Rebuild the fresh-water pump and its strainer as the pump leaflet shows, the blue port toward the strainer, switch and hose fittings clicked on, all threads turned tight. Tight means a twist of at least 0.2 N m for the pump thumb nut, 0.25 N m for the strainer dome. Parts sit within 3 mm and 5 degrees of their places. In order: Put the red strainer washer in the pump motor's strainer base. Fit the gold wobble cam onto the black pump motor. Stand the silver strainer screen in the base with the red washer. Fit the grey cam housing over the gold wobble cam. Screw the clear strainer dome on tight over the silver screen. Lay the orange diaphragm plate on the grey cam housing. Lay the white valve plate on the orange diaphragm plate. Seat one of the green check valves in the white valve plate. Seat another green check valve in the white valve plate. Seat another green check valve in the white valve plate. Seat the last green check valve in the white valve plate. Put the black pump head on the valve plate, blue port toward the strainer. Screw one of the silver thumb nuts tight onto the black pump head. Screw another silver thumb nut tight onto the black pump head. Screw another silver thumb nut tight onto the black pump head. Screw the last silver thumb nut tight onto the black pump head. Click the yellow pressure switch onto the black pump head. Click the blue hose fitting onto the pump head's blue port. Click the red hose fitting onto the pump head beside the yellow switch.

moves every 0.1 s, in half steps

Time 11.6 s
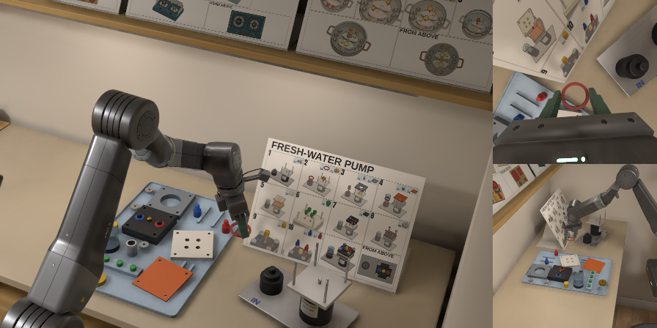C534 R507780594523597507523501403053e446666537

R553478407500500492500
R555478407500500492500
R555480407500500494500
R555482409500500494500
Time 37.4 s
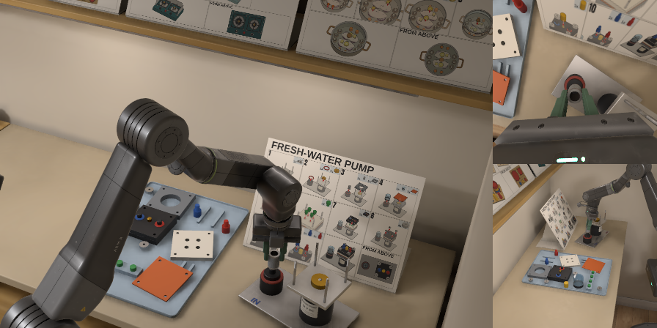C534 R525776564500599515600500497026e461661518

hold
hold
hold
R496498499
R494498498
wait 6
R498500499
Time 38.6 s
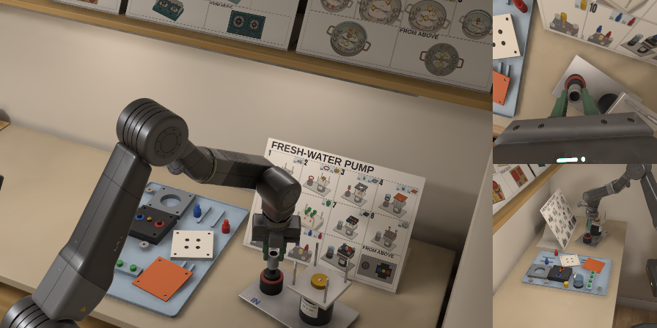C534 R524776564500599515600500497026e461661518

R498504499
R498508499
R496508499
R497508497
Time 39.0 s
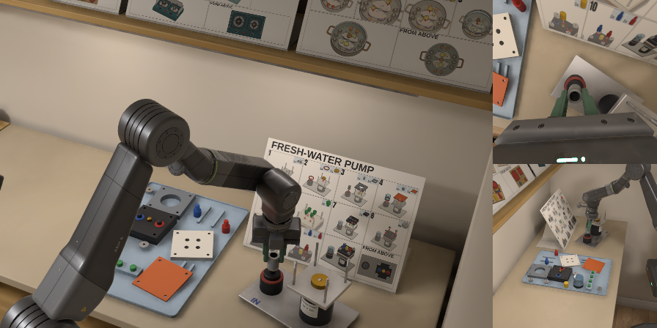C534 R524777565500599515600500497026e461661519

R497508497
R499508498
R498508499
R498506499
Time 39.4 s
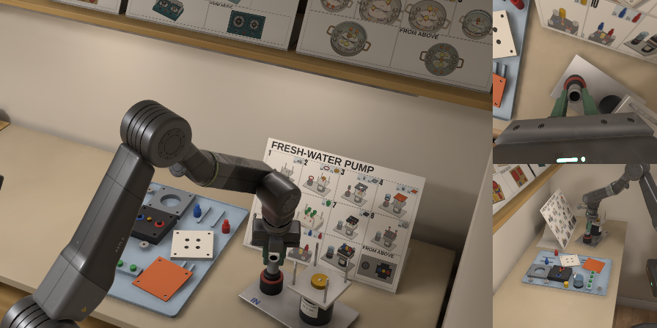C534 R525780564500599515600500497026e462662519

R496506499
R499506498
R499502498
hold
